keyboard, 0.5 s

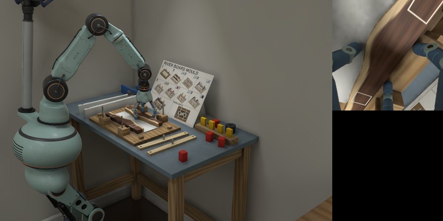R -122 887 2145, -3 100 8, 77 -3 64, 88, tips 0 -53 147, 45 26 147, -43 26 146. Base. Camera 931, 0 37 93, 100 0 0

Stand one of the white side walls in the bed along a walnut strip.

> a24 r48 w20 q2 x1
